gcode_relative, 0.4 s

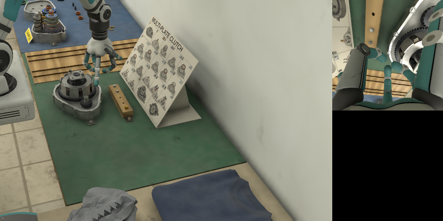R 467 264 915, -2 -1 -100, -76 66 0, 17, tips 0 -16 133, 112 -36 130, 10 13 132, -10 14 133, -111 -36 130. Base. Camera 62 -1268 1859, 34 74 -58, 92 -38 6

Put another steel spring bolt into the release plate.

G91 G1 X36.0 Y-0.5 Z-33.5 A0.9 B-0.1 C27.4 S16.7
